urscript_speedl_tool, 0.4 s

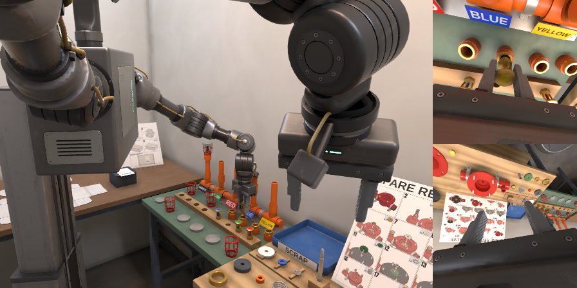R 140 170 353, 15 91 39, -93 0 37, 66. L 119 601 1205, 0 100 0, 58 0 -82, 28. Base. Camera 668, 0 25 97, 100 -1 0

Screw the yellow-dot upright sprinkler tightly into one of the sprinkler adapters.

speedl(in_tool([0.080, 0.008, 0.099, 0.04, -0.26, -0.67]), a=5) # right
rq_move(101) # right
speedl(in_tool([0.000, 0.001, 0.038, 0.00, 0.01, -0.16]), a=5) # left
rq_move(255) # left
set_base([0.000, 0.000, 0.000])
